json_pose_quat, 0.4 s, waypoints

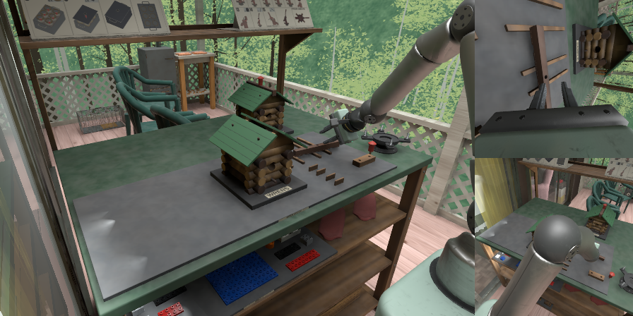R 625 -195 83, 77 -4 -64, 64 -6 77, 30. Camera -55 643 504, 75 -50 -44, -55 -83 0
{"arm": {"position": [0.625, -0.195, 0.083], "rotation": [0.303, 0.666, 0.613, 0.299], "gripper": 0.030}}

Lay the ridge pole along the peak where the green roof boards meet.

{"arm": {"position": [0.629, -0.197, 0.083], "rotation": [0.274, 0.682, 0.623, 0.265]}}
